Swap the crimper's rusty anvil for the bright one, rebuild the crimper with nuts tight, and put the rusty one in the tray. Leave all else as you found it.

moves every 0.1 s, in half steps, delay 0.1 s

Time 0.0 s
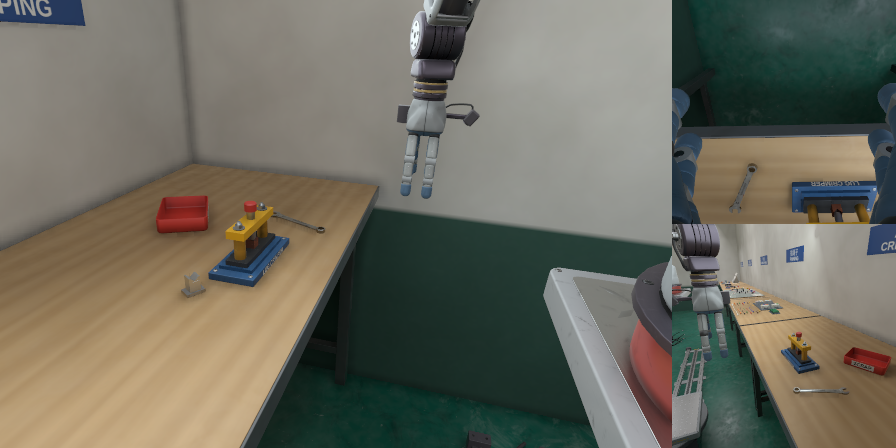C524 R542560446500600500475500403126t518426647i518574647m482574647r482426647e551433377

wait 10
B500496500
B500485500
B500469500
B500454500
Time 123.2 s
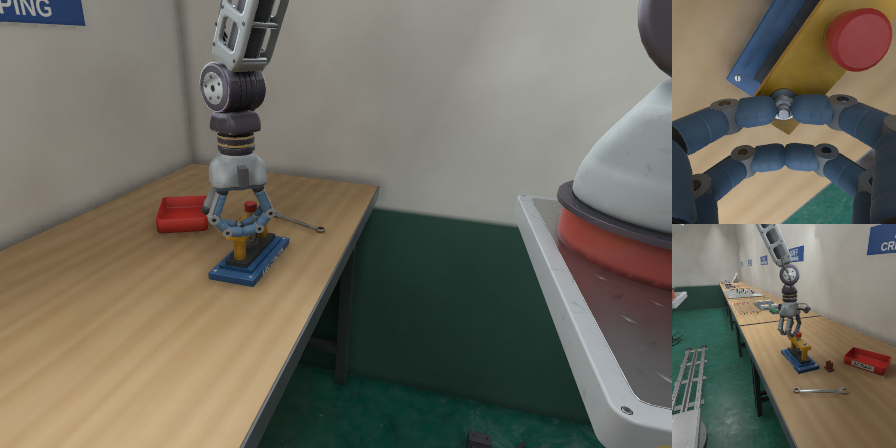C524 R461582422500600500594500534008t518489630i518512630m482506629r482494629e500438391

R489500499500568500500t500515490
R490502500500568500500
R490502500500568500500
R491502502500562500500
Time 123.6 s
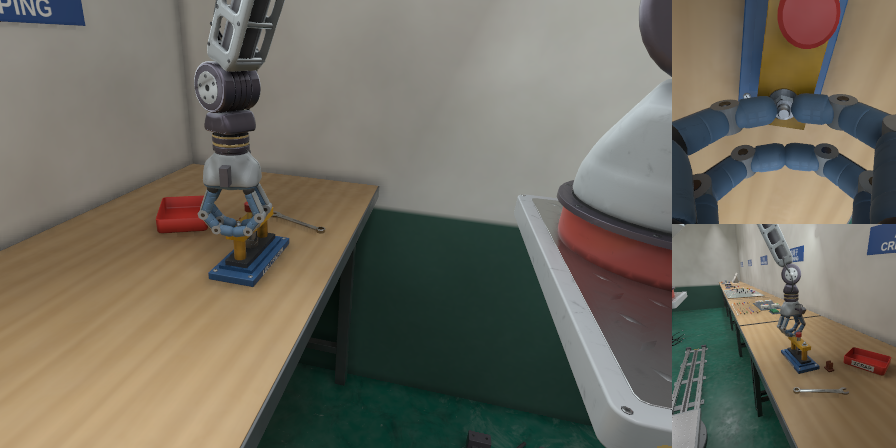C524 R459582421500600500599500489009t518488630i518513631m482506629r482494629e499439391

R494502502500542500500
hold
hold
hold
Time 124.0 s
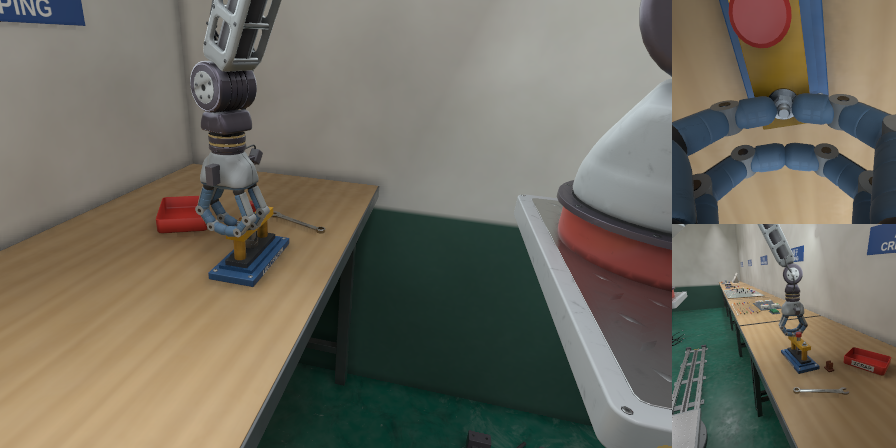C524 R457582422500600500592500460009t517488631i518513631m482506629r482494629e499440391

Rt501508495i500487492m500489493r500511493
Rt499500500i500499500m500499500r500501500
R500500500t500499500i500501500m500501500r500499500
R500498500500496500500
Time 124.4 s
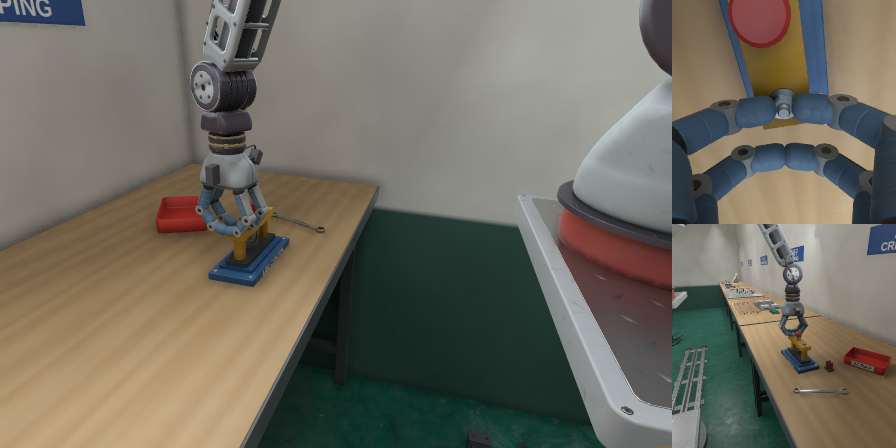C524 R457582422500600500592500460009t518488631i518513631m482506629r482494629e499440391

R499482506500478500500t500499500i500501500m500501500r500499500
R498462514500456500500t500499500i500501500m500501500r500499500
R496444531500430500500t500495500i500505500m500505500r500495500
R494442545499410498500t501492500i500507499m500511500r500489500
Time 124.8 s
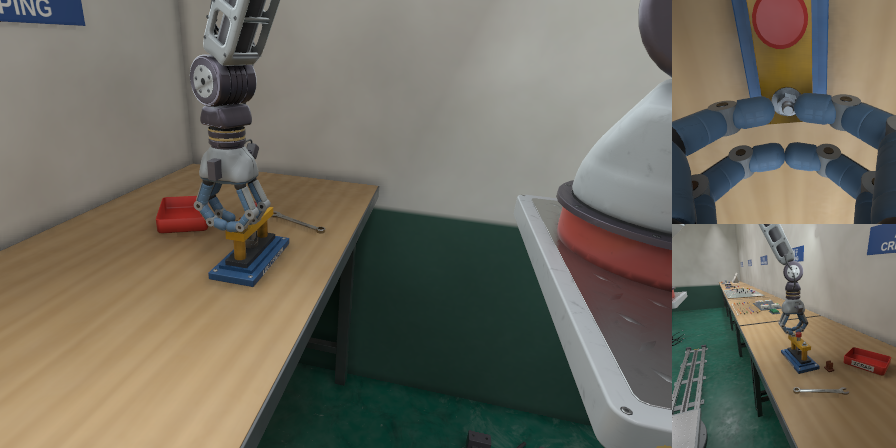C524 R457578423500600500596500473012t517487631i518514631m482508630r482493630e500437390

R494448555499398498500t501490501i500510499m500514500r500486500
R494454561500394500500t501489501i500511499m500515501r500485501
R494460561500392500500t500490501i500510500m500513501r500487501
R494464558500392500500t500494500i500506500
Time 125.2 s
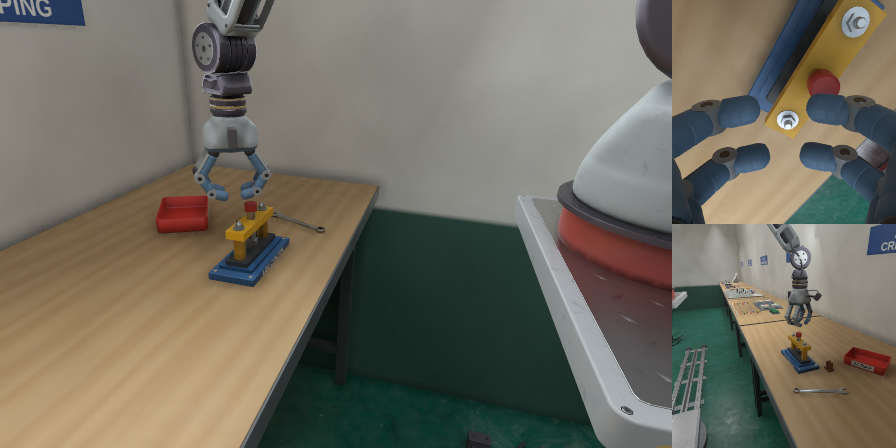C524 R456568433500600500592500538032t518476632i518524631m482520630r482480630e504434393

R494466555499392498500t500498500i500502500
R494466555499392498500
R493466556500392500500t500501499
R493466556498392501500
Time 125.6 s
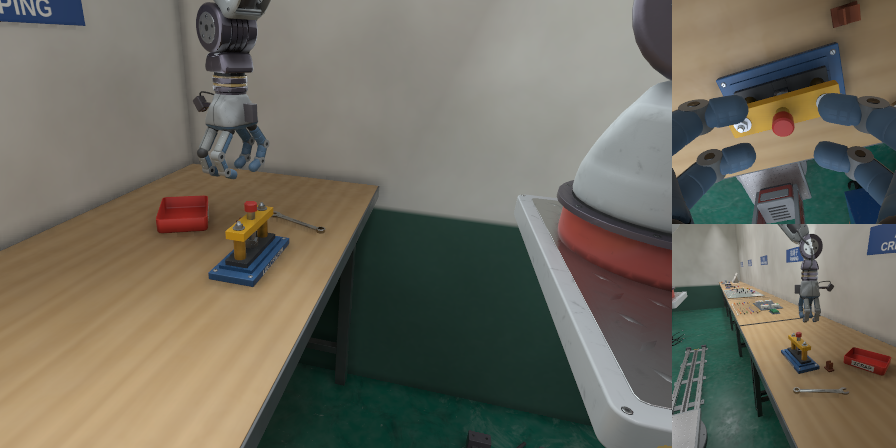C524 R455560444500600500541500591043t518471632i518529631m482529631r482472631e507435396

R493464556500394500500
R494464558500394500500
R493462556500392500500
R494462561499392498500
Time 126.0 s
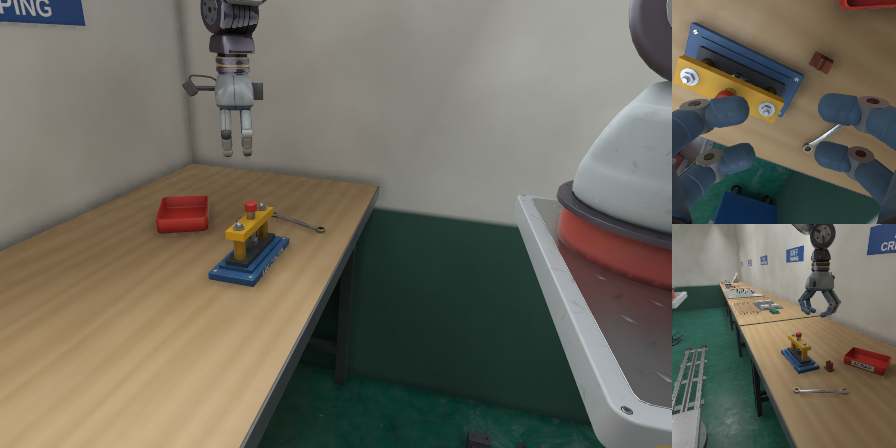C524 R453553456500600500469500595042t518471631i518529631m482529631r482472631e509437400

R492460565500396500500
R492460565500400500500
R493464556500418500500
R494472545500440500500
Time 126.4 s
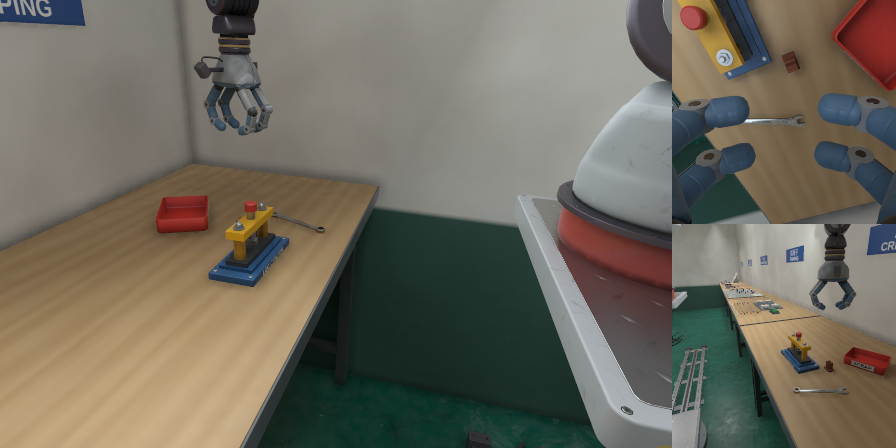C524 R451545468500600500414500551042t518471631i518529631m482529631r482472631e510443405

R497484525500468500500
hold
hold
hold
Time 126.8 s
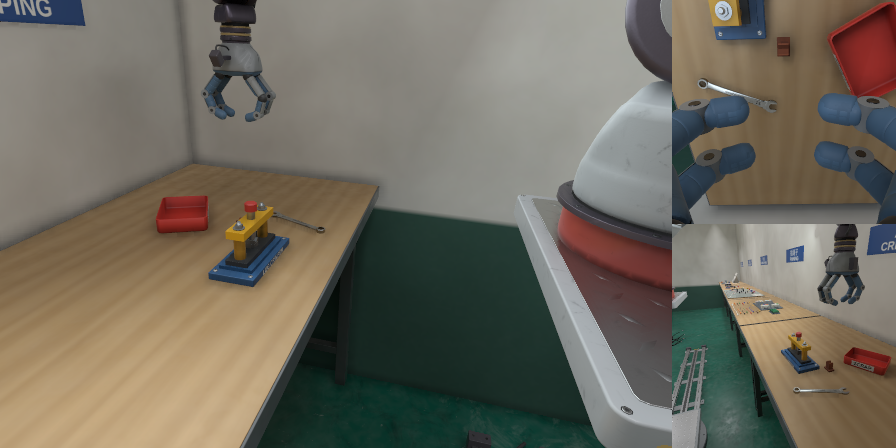C524 R451541474500600500403500525042t518471631i518529631m482529631r482472631e510447408

R500502500
R497506502
R494516502e490506503
R493528501e482506503
R493542501e480506503
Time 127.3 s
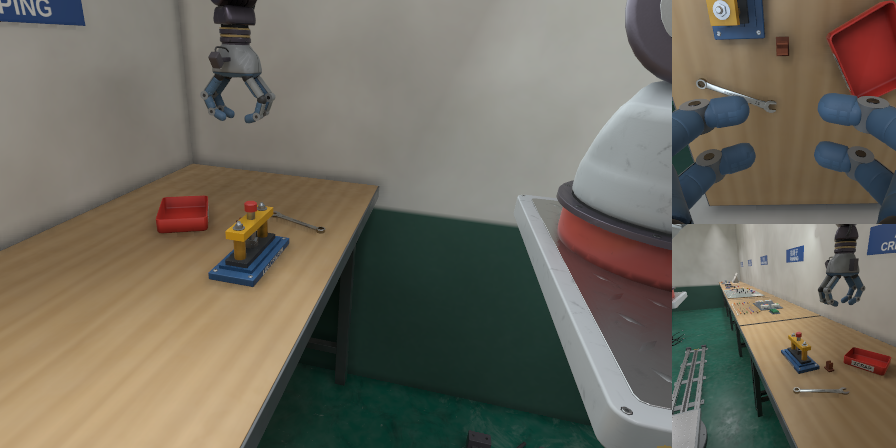C524 R450542475500600500403500525042t518471631i518529631m482529631r482471631e509448408

R498546501e481512505
R498552501e481516508
R500550500e481518505
R500548500e482518503
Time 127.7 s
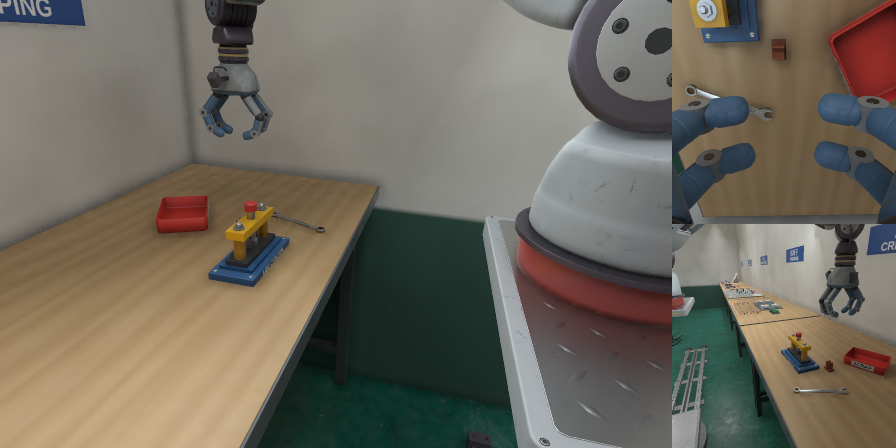C524 R449552475500600500403500525042t518471631i518529631m482529631r482471631e505450409

R502550499e482522503
R502548499e485524504
R503544500e487524503
R500544500e487526503
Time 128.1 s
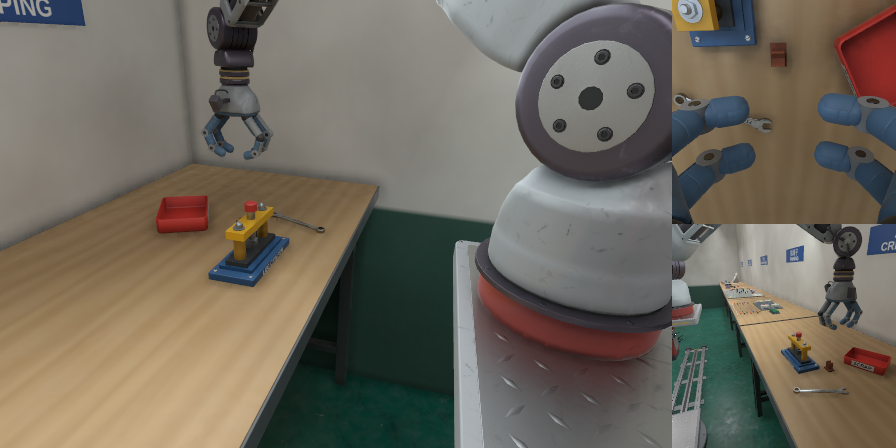C524 R449562475500600500403500525042t518471631i518529631m482529631r482471631e501454410

R500548500e485530504
R502548499e487530503
R504548499e490530503
R503548500e490532503
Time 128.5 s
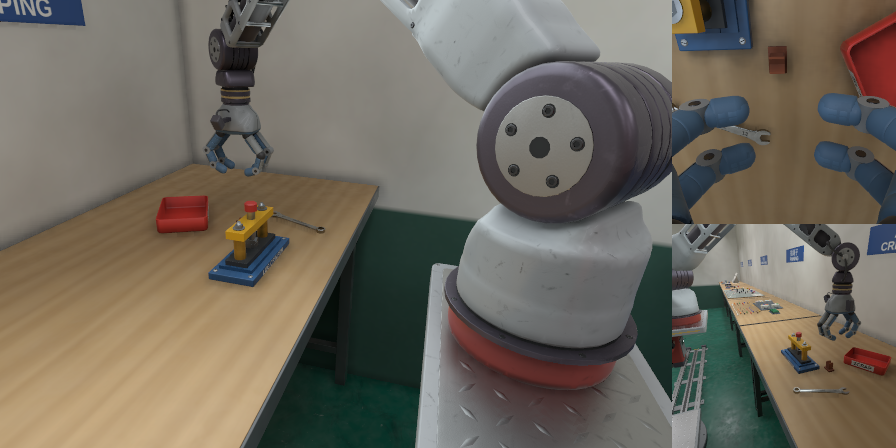C524 R449571475500600500403500525042t518471631i518529631m482529631r482471631e499460410

R503546500e490532503
R502546499e491532502
R502544499e491532502
R502542499e493532501
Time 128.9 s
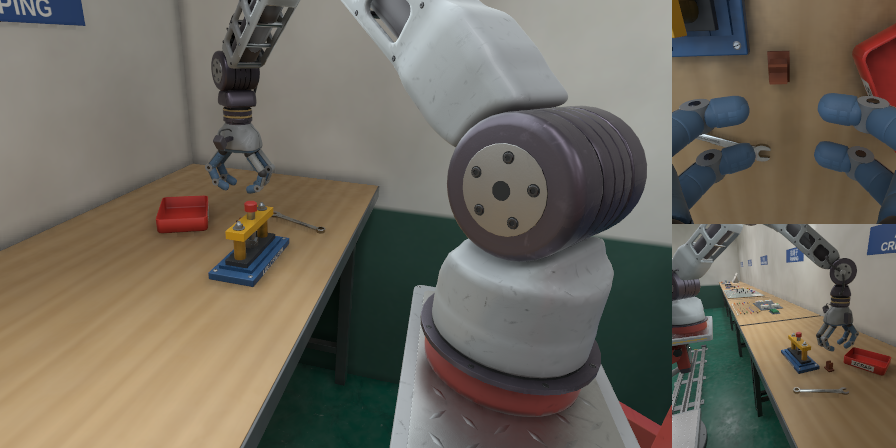C524 R450581475500600500403500526042t518471631i518529631m482529631r482471631e497466411

R502540499e493532501
R503538500e494532499
R503528500e497526500
R504518499e499516498
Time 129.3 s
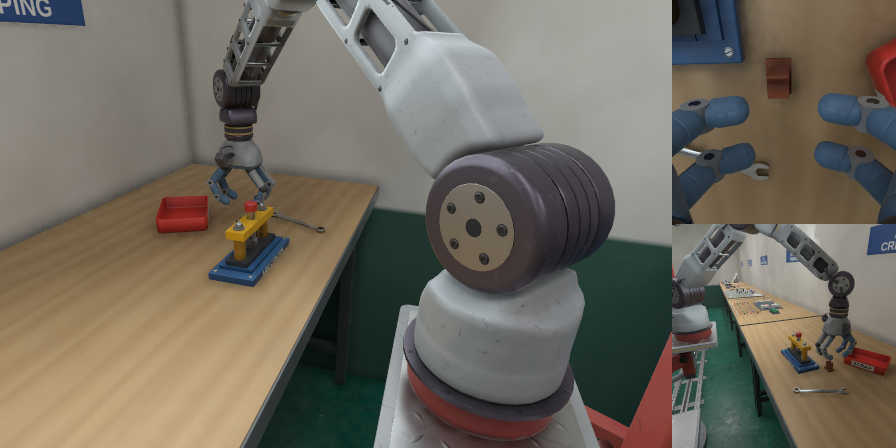C524 R450589475500600500403500526042t518471631i518529631m482529631r482471631e495472411

hold
hold
hold
hold
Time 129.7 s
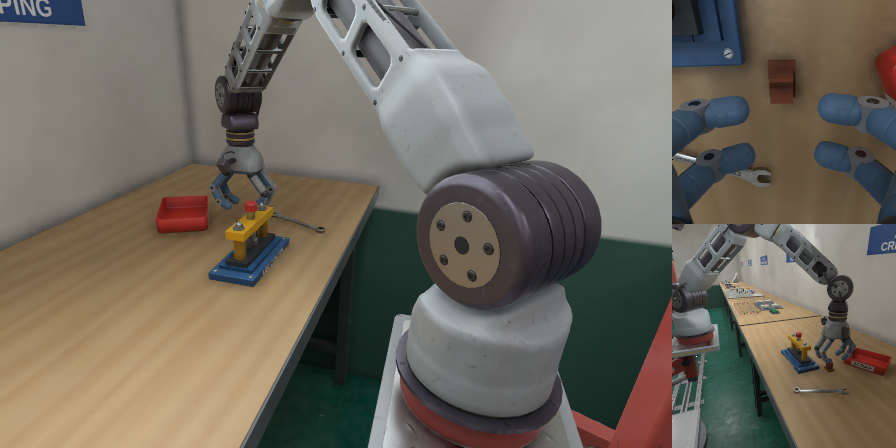C524 R451591475500600500403500526042t518471631i518529631m482529631r482471631e495474411

hold
R502518499t500502500i500499500m500499500r500501500
R502536499500502500500t500505500i500495500m500495500r500505500
R502548499t500508500i500492500m500492500r500508500
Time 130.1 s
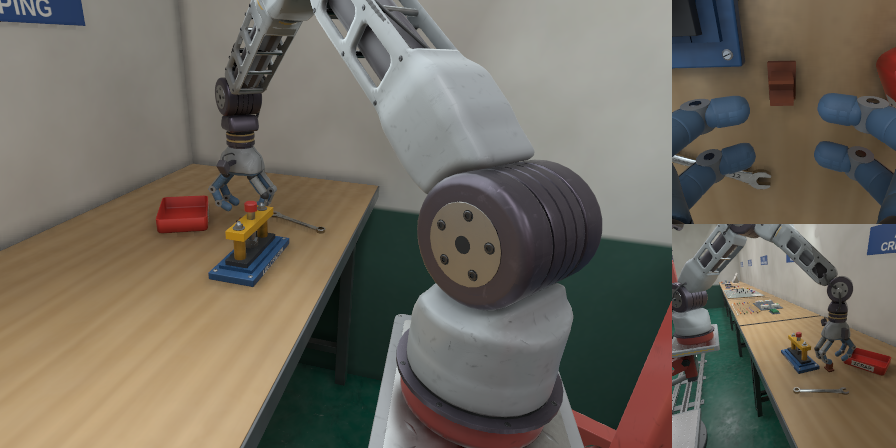C524 R451593474500600500403500526041t518472631i518529631m482528631r482472631e495475411

R502544499t500510500i500489500m500489500r500511500
R502534499t500509500i500488500m500488500r500512500
R500520500t500507500i500489500m500489500r500510500
R500510500t500505500i500495500m500495500r500505500
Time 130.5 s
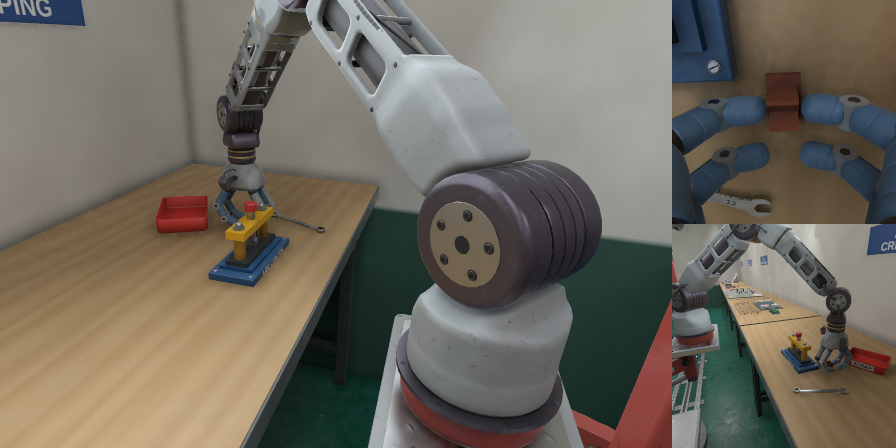C524 R451601474500600500404500526018t518483631i518517631m482517631r482483631e494479413

R500506500500502500500t500497499i500499499m500499499r500501499
Rt500500497i500491495m500493495r500507495
R500502500500500500500t500505494i500483489m500485490r500515490
Rt500511492i500479486m500480486r500520486
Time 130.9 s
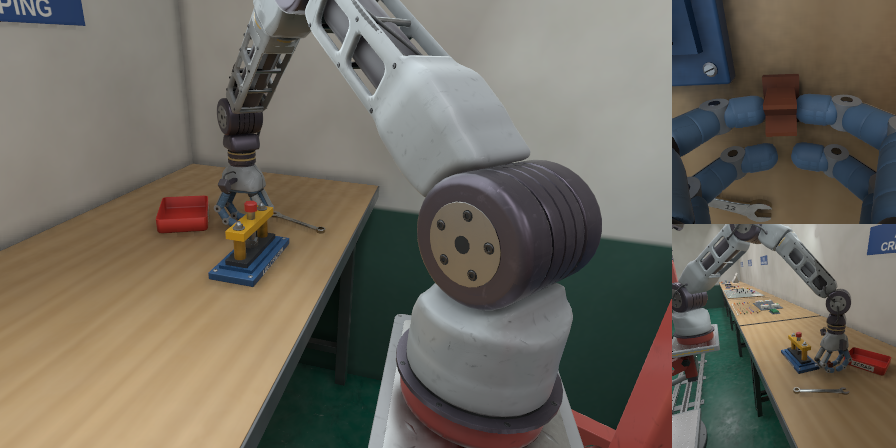C524 R451602474500600500404500527015t518483630i518513629m482511628r482489628e493479414

R498498501500500500500i500483489m500486491r500514491
R497486502500504500500t500515493i500480489m500484492r500516492
R491472502500512500500t501514493m500485492r500515492
R469454509500526500500i500481489m500486492r500514492
